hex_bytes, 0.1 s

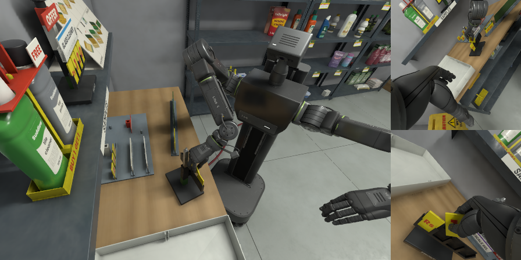R 44 615 416, -17 98 -5, -88 -17 -45, 0, tips 13 31 104, 20 43 105, 5 44 105, -9 36 47, -18 35 42. L 415 461 201, 0 100 -1, 100 0 -4, 81, tips 13 10 103, 18 -89 104, 3 -90 105, -11 -90 102, -24 -88 86. Base. Camera 1609, 5 70 72, 100 -7 0

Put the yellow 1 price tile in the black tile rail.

8027FE7FA800800800FFF800800800800800800800800800800800800800800800800800800800800800000800800800800800800800800800800800800800800800800800800
